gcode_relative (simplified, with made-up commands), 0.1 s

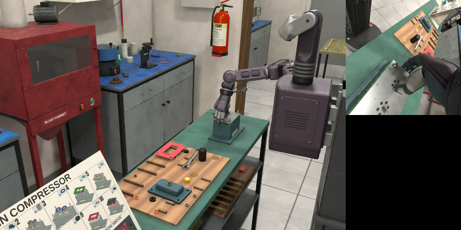R 403 -402 111, 4 -28 -96, 10 96 -27, 46, tips 13 11 105, 18 69 106, 3 69 105, -11 69 102, -23 65 92. Base. Camera -14 1079 775, 39 -83 -39, -91 -42 0

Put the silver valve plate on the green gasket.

G91 G1 X-0.7 Y-0.2 Z-0.7 A0.0 B0.0 C0.0 S30.6
